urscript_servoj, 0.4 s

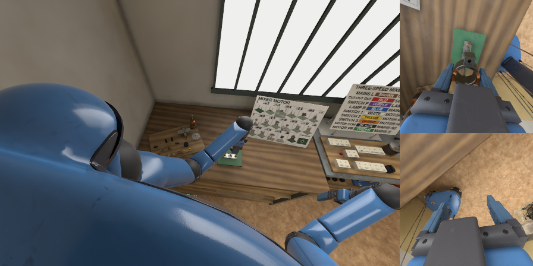R joints 31 15 99 0 -113 -31, 452 -441 201, 0 0 -100, 0 -100 0, 94. L joints -20 19 85 0 -104 -46, 522 52 162, 0 0 -100, -92 -40 0, 59. Torso joints 830. Base. Head 30 58. Camera 91 34 921, 46 27 -85, 50 -87 0
servoj([0.5448, 0.2582, 1.7212, -0.0001, -1.9797, -0.5448]) # right
rq_move(0) # right
servoj([-0.3549, 0.3332, 1.4854, -0.0020, -1.8158, -0.8072]) # left
rq_move(94) # left
set_torso([0.830])
set_base([0.000, 0.000, 0.0000])
set_head([0.5234, 1.0115])

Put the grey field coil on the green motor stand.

servoj([-0.3533, 0.3298, 1.4631, -0.0022, -1.7897, -0.8088]) # left
rq_move(121) # left
set_base([0.000, 0.000, -0.0004])
